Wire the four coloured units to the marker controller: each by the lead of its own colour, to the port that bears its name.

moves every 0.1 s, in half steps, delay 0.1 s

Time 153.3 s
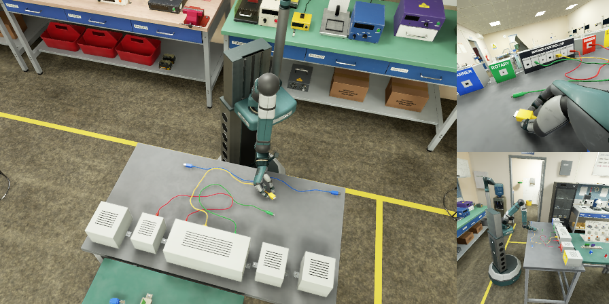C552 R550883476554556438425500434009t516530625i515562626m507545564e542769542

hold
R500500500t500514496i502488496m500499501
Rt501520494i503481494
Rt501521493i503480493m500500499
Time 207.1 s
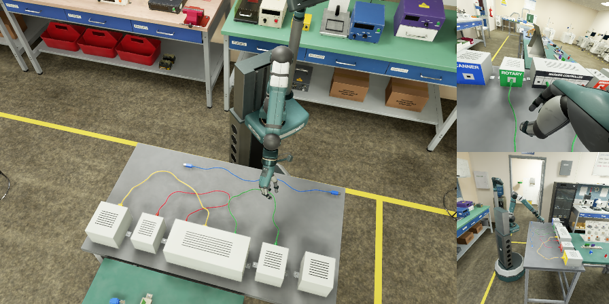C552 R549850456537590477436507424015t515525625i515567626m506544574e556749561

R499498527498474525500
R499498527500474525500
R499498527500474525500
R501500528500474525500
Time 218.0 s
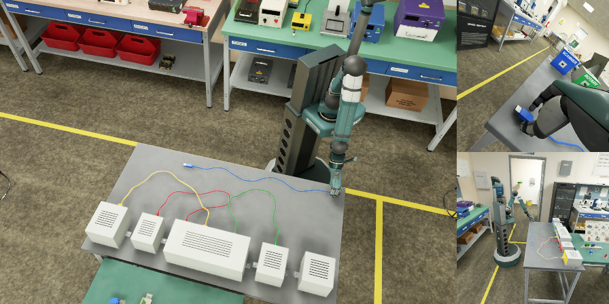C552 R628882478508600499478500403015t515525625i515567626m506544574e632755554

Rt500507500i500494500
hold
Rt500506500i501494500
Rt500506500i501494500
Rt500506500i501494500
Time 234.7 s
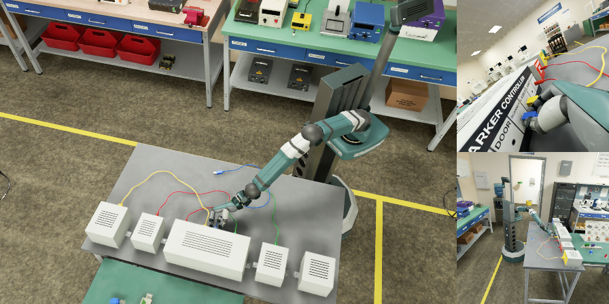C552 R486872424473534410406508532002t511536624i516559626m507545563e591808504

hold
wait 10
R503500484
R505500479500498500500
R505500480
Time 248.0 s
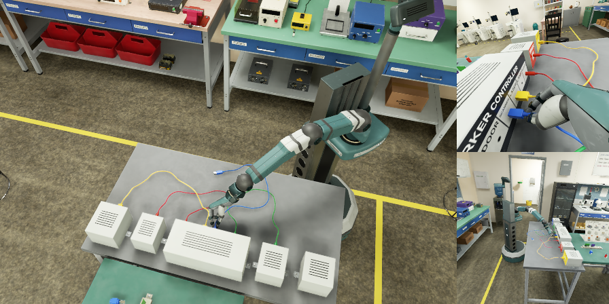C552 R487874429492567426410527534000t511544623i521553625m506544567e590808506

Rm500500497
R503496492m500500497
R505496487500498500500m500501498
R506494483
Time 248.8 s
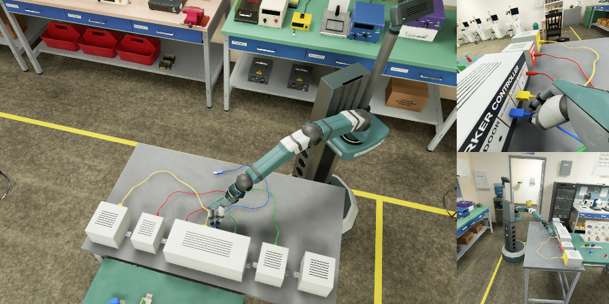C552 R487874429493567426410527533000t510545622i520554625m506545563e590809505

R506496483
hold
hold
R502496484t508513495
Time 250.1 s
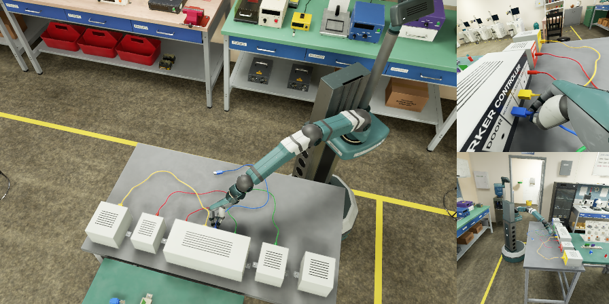C552 R488874428493567426410527533000t509548621i516554625m506545563e590809505

R500494494499500502500t507481504i499510501m500499509
R498492499t506482503i499511501
R496492505t502491501i499509501m500501503
R497490516500502500500t500498500m500500502
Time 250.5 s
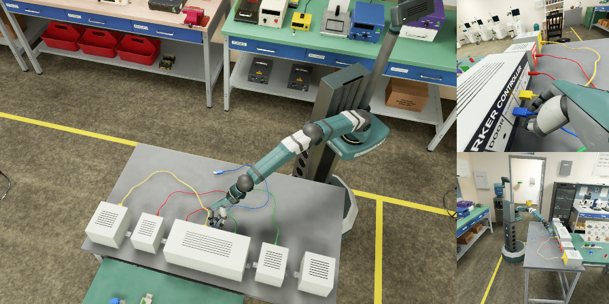C552 R488872427493567426409526533010t516529625i515564625m506543573e590808505

R501486526500504500500i500501500m500500501
R505482534500504500500i500498500
R507480541500504500500
R513480549501504498500
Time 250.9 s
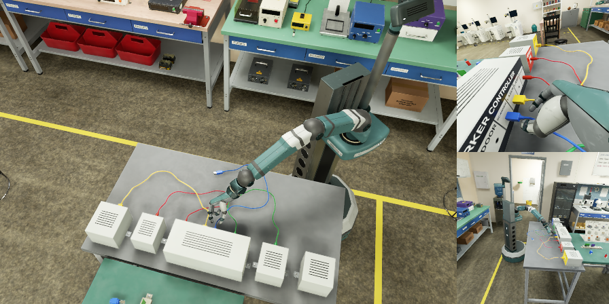C552 R488869433491567426410526535011t515529624i515566626m507543574e591802508

R514480551501506498500
R510486531
hold
hold
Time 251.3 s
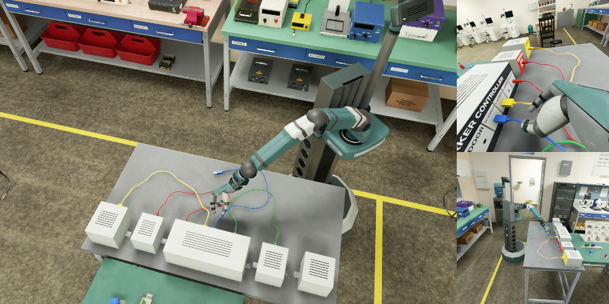C552 R490866442489567426412527538011t515529624i515565626m507543574e594792512

hold
R545484499507488505500t500497500i500502500
R586470496516476510500
R605462497518472510500
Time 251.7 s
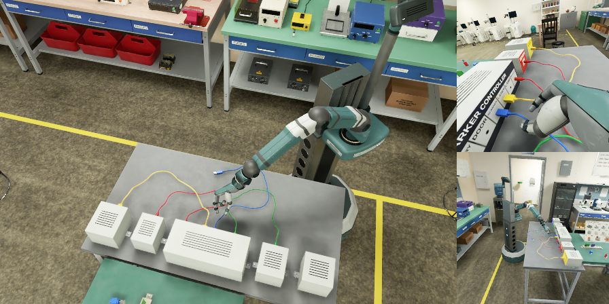C552 R496864442491569428409524534013t515527624i515566626m507543574e596789513

R603466496518472510500
R602468493518470510500
R603466491518470510500
R601468491516470510500
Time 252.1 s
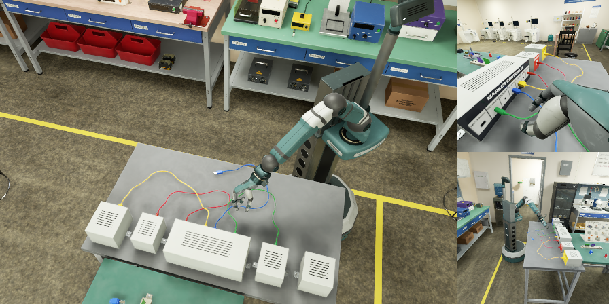C552 R518857442499577437402512516015t515526624i515567626m507543574e609773516

R598474492516472510500
R594478491516472510500
R593480490516472510500
R590486491514472509500
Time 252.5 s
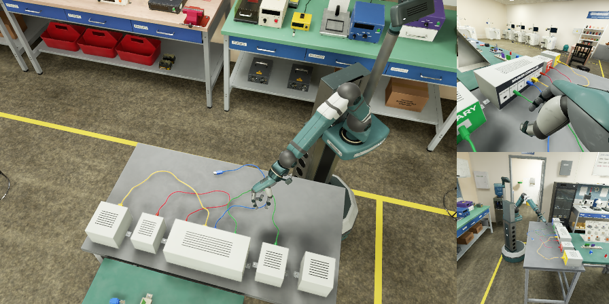C552 R539852441505584446400503496015t515526624i515567626m507543574e621762520

R586490492514472509500
R581492492511474510500
R579494492511474510500
R579498492512474508500
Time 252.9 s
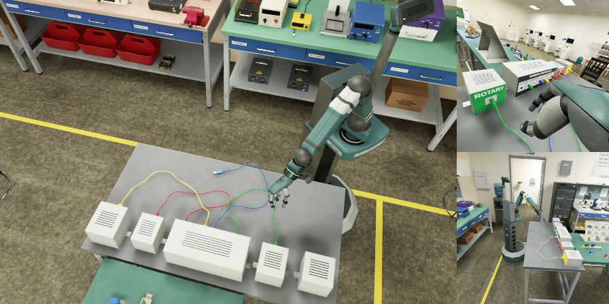C552 R556850441508589456403496476015t515526624i515567626m507543574e631756524

R579498492510474508500
R577498493509474510500
R577498493509474510500
R577500493509474510500
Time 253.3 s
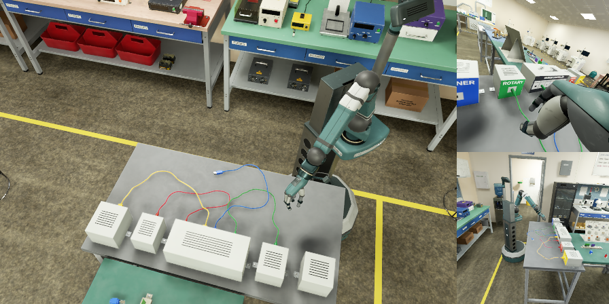C552 R573850440508593464410491457015t515526624i515567626m507543574e639753528

R579500494509472510500
R579500494509472510500
R579498494509472512500
R579498492509470512500
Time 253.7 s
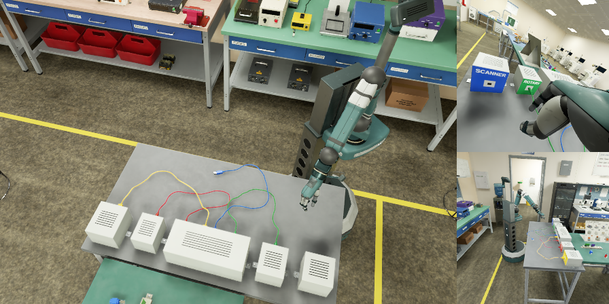C552 R589850440507596472422488439015t515526624i515567626m507543574e645751531

R579500492509470512500
R579500494507470511500
R580500494507470511500
R580498494507470511500
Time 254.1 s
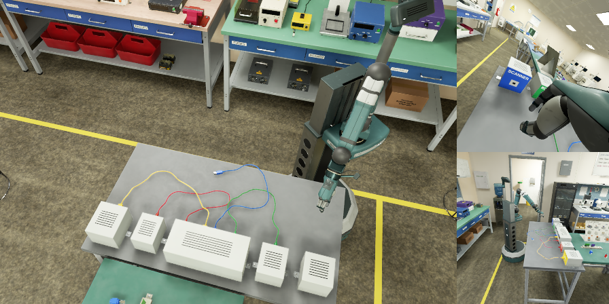C552 R605850439503598479439485422015t515526624i515567626m507543574e651749536

R580500494507468511500
R580500496506468513500
R580500496504468512500
R580498494504468512500
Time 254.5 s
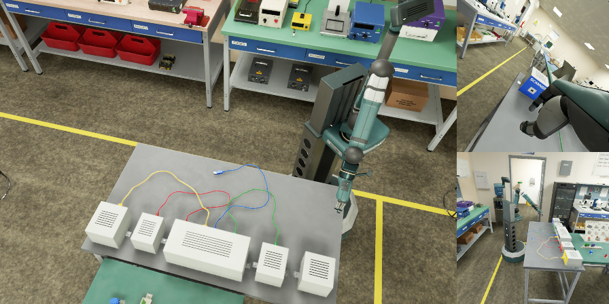C552 R621850439498599484461484409015t515526624i515567626m507543574e655748540

R580500494504466512500
R582500495504466512500
R582500497504466512500
R582500497502466513500
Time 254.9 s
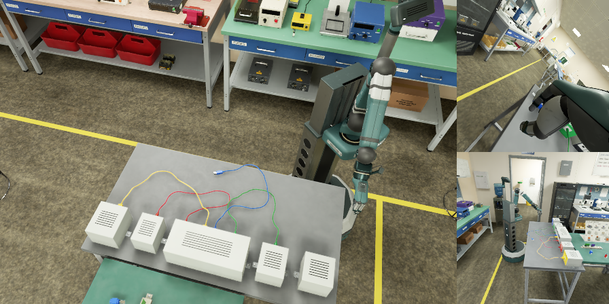C552 R638850438492599486486485402015t515526624i515567626m507543574e657748543

R582500497502466513500
R582500497502466513500
R577500497502468513500
R549500498500480506500
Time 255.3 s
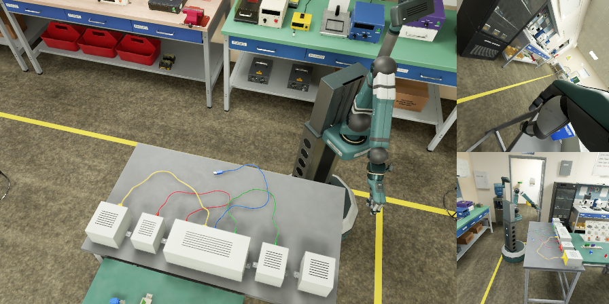C552 R654850438485598484513486402015t515526624i515567626m507543574e658748544

R522500499
R506500500
R502500501500500500500
hold
B499500500
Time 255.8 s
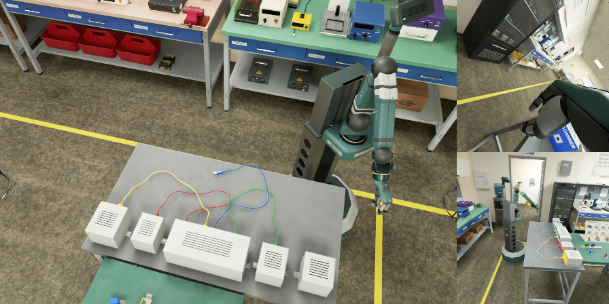C552 R658850438484597483520486403015t515526624i515567626m507543574e659748544

B491500500
B479500500
B472500500
R499498504500500500500 B476500500
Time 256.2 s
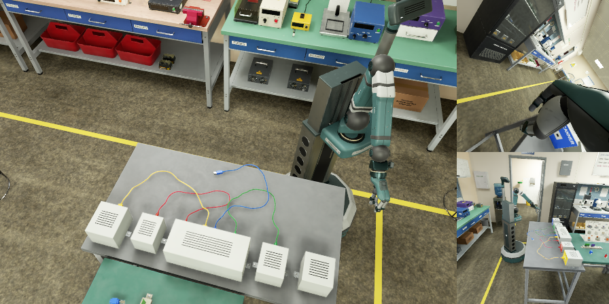C552 R655850443484597483520486403015t515526624i515567626m507543574e656748548

B489500502
B499500508
B502500520
B501500534
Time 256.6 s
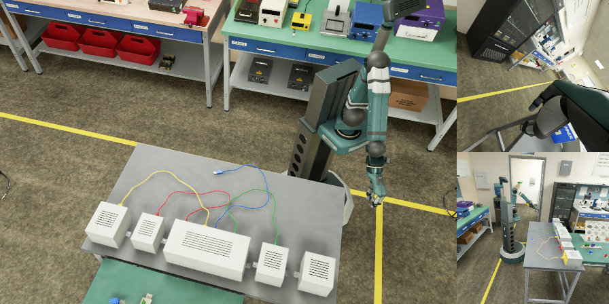C552 R655850446484597483521487403015t515526624i515567626m507543574e653748553

R499498502 B500500546
B499500556
B500500564
R501498503 B500500570
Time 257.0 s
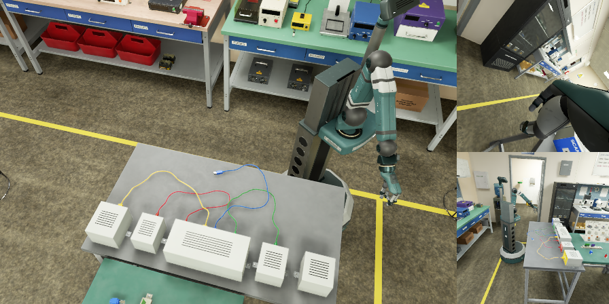C552 R674850449487597481535487407015t515526624i515567626m507543574e656748554

R502500501 B500500573
R502500501500500500500 B500500575
R500500500 B500500575
B500500573
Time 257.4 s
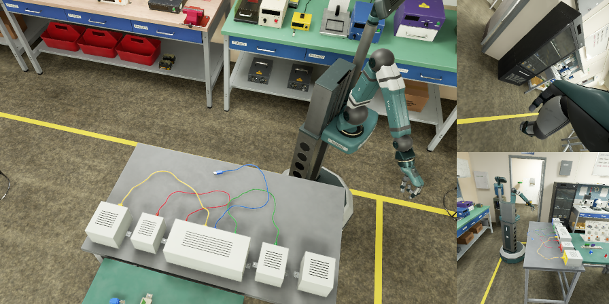C552 R700849459492597478555486418015t515526624i515567626m507543574e659748557

B500500568
B500500561
B500500552
B500500542
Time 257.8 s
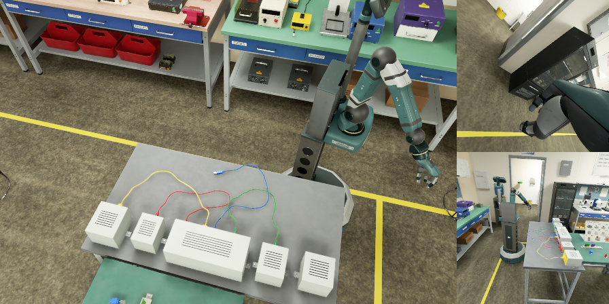C552 R721850472496597477570486430015t515526624i515567626m507543574e662748560

R500500500 B500500530
B500500517
R499500497 B499500505
B495500500
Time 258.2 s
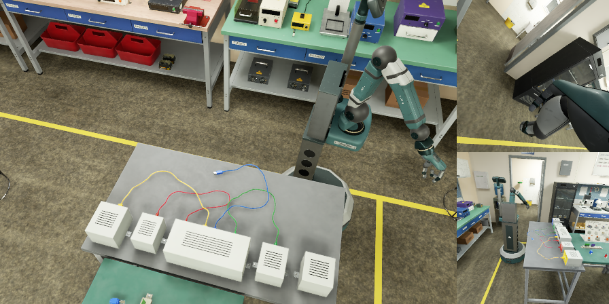C552 R729850478498597477575486436015t515526624i515567626m507543574e663748561

B489500499
B483500499
B476500499
B470500500
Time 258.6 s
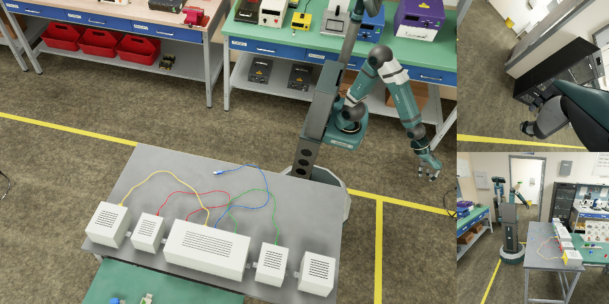C552 R723850479498597477575487436015t515526624i515567626m507543574e659748563

B464500500
B458500500
B452500500
B448500500
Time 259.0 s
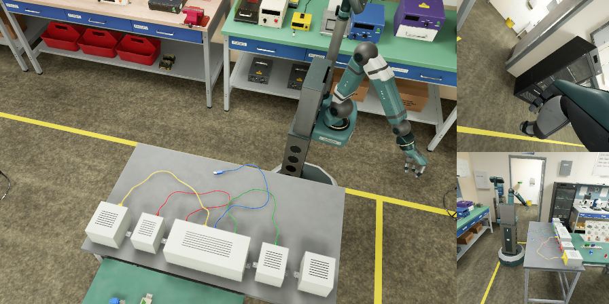C552 R708850485498597477575487436015t515526624i515567626m507543574e645748568

B444500500
B440500501
B436500501
B433500500
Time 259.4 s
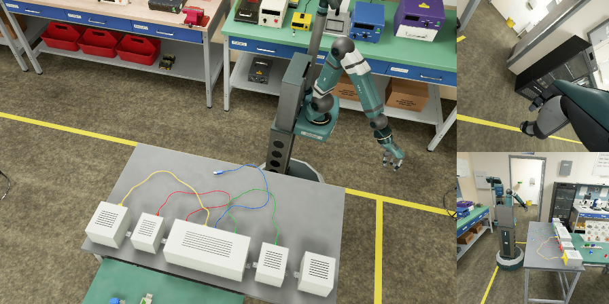C552 R685850495498597477575487436015t515526624i515567626m507543574e622748577

B431500500
B429500500
B428500501
B427500501
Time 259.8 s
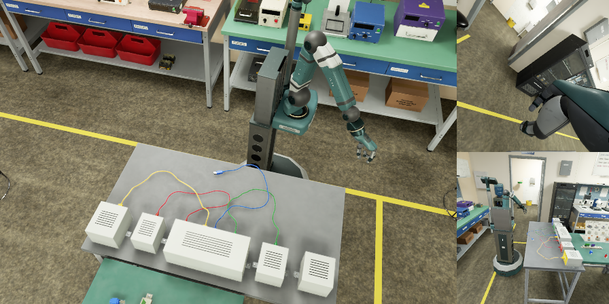C552 R656850506498597477575487436015t515526624i515567626m507543574e594748588

B427500500
B428500500
R500500500 B429500500
B430500500
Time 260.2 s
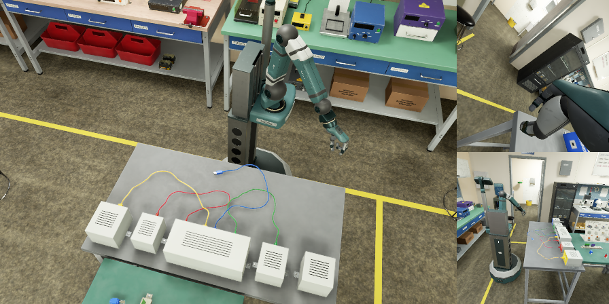C552 R627850517498597477575486436015t515526624i515567626m507543574e565748599

B433500500
B436500501
B439500501
B443500500
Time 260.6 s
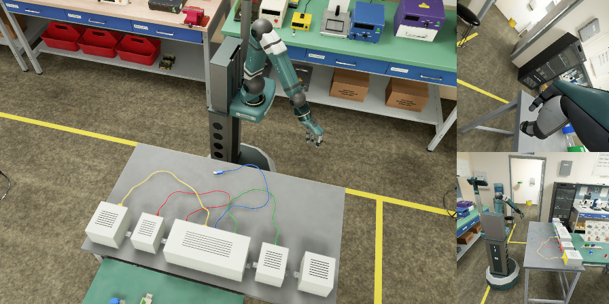C552 R600849528498597477575486436015t515526624i515567626m507543574e537748610

B447500500
B452500500
B458500500
B463500500
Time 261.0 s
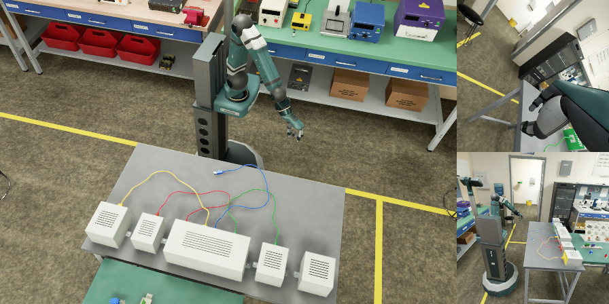C552 R579849536498597477575486436015t515526624i515567626m507543574e515748618

B469500500
B475500500
B481500500
B487500500
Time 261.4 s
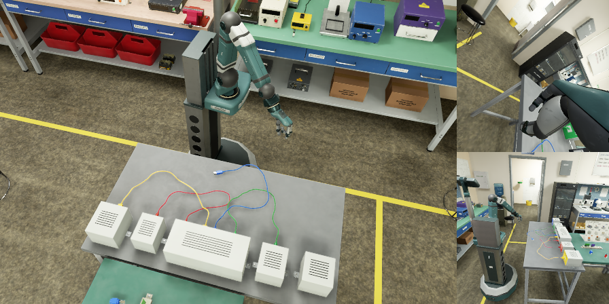C552 R567849540498597477575486436015t515526624i515567626m507543574e502748624

hold
B499500496
B500500486
B500500473
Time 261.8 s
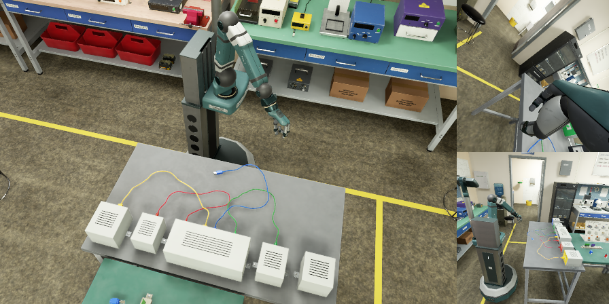C552 R564850541497597477575486435015t515526624i515567626m507543574e499748625

B500500460
R499500497 B500500450
B500500441
B500500433
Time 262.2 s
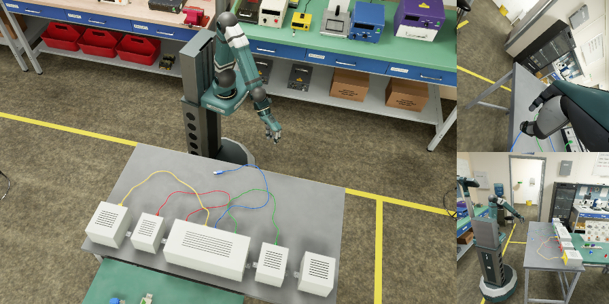C552 R551850531494597477566487426015t515526624i515567626m507543574e498748623

R500500500500500500500 B500500427
B500500424
R498500499 B500500424
B500500425
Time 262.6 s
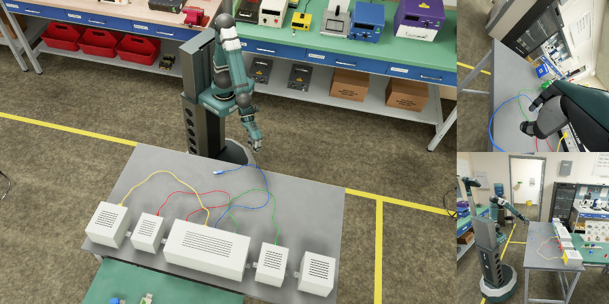C552 R526850518490597479548487413015t515526624i515567626m507543574e495748620

B500500428
R500500500 B500500433
B500500441
B500500452
